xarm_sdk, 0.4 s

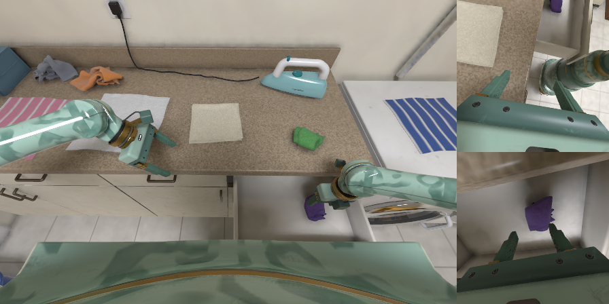R 288 -320 836, 0 6 -100, 4 -100 -6, 64. L 373 177 997, 0 -57 -82, -100 1 -1, 89. Base. Head 0 58. Camera 105 0 1460, 53 0 -85, 0 -100 0
right.set_servo_cartesian([288.4, -319.6, 836.4, -176.8, -0.2, 2.1])
right.set_gripper_position(492)
left.set_servo_cartesian([373.0, 176.8, 997.3, -179.4, -34.7, -90.9])
left.set_gripper_position(690)
base.move(0.0, 0.0, 0.0)
head.move(0.0, 58.1)

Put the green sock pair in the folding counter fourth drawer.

right.set_servo_cartesian([288.3, -315.4, 844.1, -179.5, -0.4, 2.4])
left.set_servo_cartesian([373.1, 176.8, 997.2, -179.4, -34.8, -90.9])
base.move(-0.1, 0.0, 0.0)
